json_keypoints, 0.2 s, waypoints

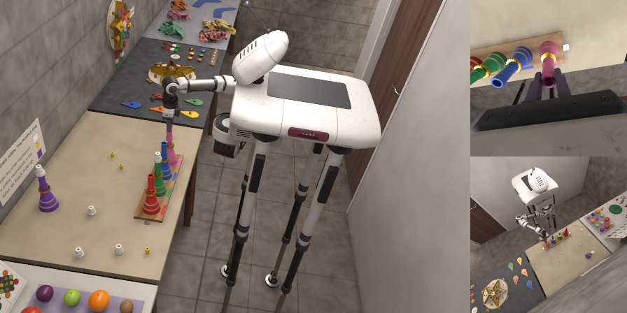R 526 -209 222, 0 0 -100, 5 -100 0, 25. Base. Camera 197 1242 1301, 0 -77 -63, -99 -10 12
{"arm": {"points": [525.9, -208.6, 342.2, 525.3, -186.3, 222.2, 527.4, -231.0, 222.2]}, "base": [0.0, 0.0, 0.000]}

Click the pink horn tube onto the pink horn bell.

{"arm": {"points": [524.2, -208.9, 334.2, 523.5, -191.5, 214.2, 525.2, -226.3, 214.2]}, "base": [0.0, -0.2, 0.000]}
